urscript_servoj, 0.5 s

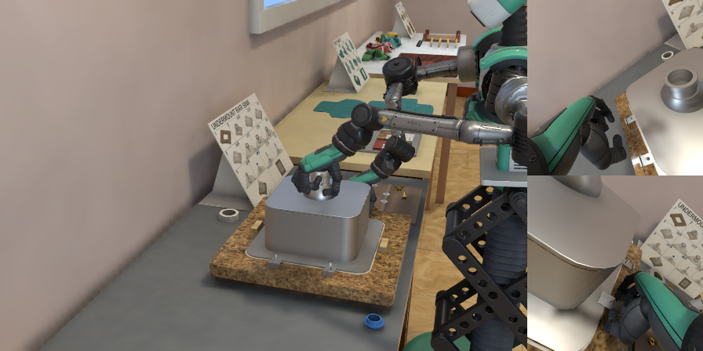R joints 84 8 -115 105 33 -77 116, 380 96 815, 0 7 -100, 100 2 0, 9, tips 18 30 107, 18 63 108, 6 45 63, -10 43 56, -22 42 51. L joints 100 103 -100 124 67 -55 34, 419 412 990, 1 0 -100, -100 -9 -1, 13, tips 17 -27 106, 17 -67 107, 7 -43 74, -9 -40 66, -21 -39 60. Torso joints 289. Base. Camera 144 1618 1513, 29 -89 -36, -95 -31 0
servoj([1.4577, 0.1320, -2.0091, 1.8301, 0.5826, -1.3372, 2.0225]) # right
rq_move(230) # right
set_thumb([0.018, 0.030, 0.107]) # right
set_index([0.018, 0.063, 0.108]) # right
set_middle([0.006, 0.045, 0.063]) # right
set_ring([-0.010, 0.043, 0.056]) # right
set_little([-0.022, 0.042, 0.051]) # right
servoj([1.7525, 1.7936, -1.7392, 2.1720, 1.1715, -0.9583, 0.5875]) # left
rq_move(220) # left
set_thumb([0.017, -0.027, 0.106]) # left
set_index([0.017, -0.067, 0.107]) # left
set_middle([0.007, -0.043, 0.074]) # left
set_ring([-0.009, -0.040, 0.066]) # left
set_little([-0.021, -0.039, 0.060]) # left
set_torso([0.289])
set_base([0.000, 0.000, 0.0000])

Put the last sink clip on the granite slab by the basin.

rq_move(214) # right
set_thumb([0.017, 0.025, 0.107]) # right
set_index([0.018, 0.068, 0.108]) # right
set_middle([0.006, 0.045, 0.065]) # right
set_ring([-0.010, 0.042, 0.058]) # right
set_little([-0.021, 0.041, 0.052]) # right
set_thumb([0.017, -0.027, 0.107]) # left
